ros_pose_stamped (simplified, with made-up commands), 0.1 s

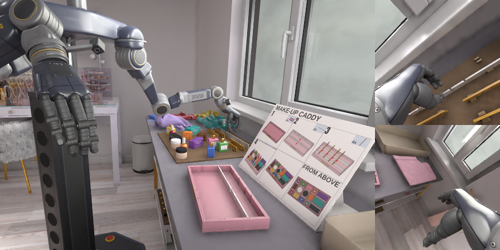R 401 -330 1013, 0 0 -100, 94 -34 0, 96, tips 15 -12 123, 21 106 124, 4 106 125, -13 107 122, -28 104 102. L 413 666 808, 0 0 -100, -72 -69 0, 16, tips 15 -31 124, 23 -62 125, 7 -62 125, -10 -40 66, -21 -39 60. Base. Camera 762 -610 1143, -43 87 -24, 89 45 2
right_pose: {position: {x: 0.4011, y: -0.3301, z: 1.0132}, orientation: {x: -0.819, y: -0.573, z: 0.000, w: 0.001}}
right_gripper: {position: 0.0960}
right_thumb: {thumb_x: 0.0150, thumb_y: -0.0120, thumb_z: 0.1231}
right_index: {index_x: 0.0211, index_y: 0.1056, index_z: 0.1242}
right_middle: {middle_x: 0.0040, middle_y: 0.1063, middle_z: 0.1253}
right_ring: {ring_x: -0.0125, ring_y: 0.1067, ring_z: 0.1216}
right_little: {little_x: -0.0281, little_y: 0.1044, little_z: 0.1022}
left_pose: {position: {x: 0.4132, y: 0.6656, z: 0.8077}, orientation: {x: 0.920, y: -0.393, z: 0.002, w: 0.000}}
left_gripper: {position: 0.0159}
left_thumb: {thumb_x: 0.0147, thumb_y: -0.0314, thumb_z: 0.1240}
left_index: {index_x: 0.0233, index_y: -0.0622, index_z: 0.1255}
left_middle: {middle_x: 0.0068, middle_y: -0.0623, middle_z: 0.1249}
left_ring: {ring_x: -0.0098, ring_y: -0.0398, ring_z: 0.0659}
left_little: {little_x: -0.0212, little_y: -0.0388, little_z: 0.0596}
base: {forward: 0.0000, left: 0.0000, turn_left: 0.000}

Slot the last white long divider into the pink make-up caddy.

right_pose: {position: {x: 0.4012, y: -0.3301, z: 1.0132}, orientation: {x: -0.819, y: -0.574, z: 0.000, w: 0.001}}
left_pose: {position: {x: 0.4132, y: 0.6647, z: 0.8072}, orientation: {x: 0.920, y: -0.393, z: 0.001, w: 0.000}}
left_gripper: {position: 0.0160}
left_index: {index_x: 0.0233, index_y: -0.0621, index_z: 0.1255}
left_middle: {middle_x: 0.0068, middle_y: -0.0617, middle_z: 0.1249}
left_little: {little_x: -0.0206, little_y: -0.0389, little_z: 0.0591}
base: {forward: -0.0002, left: 0.0000, turn_left: 0.000}
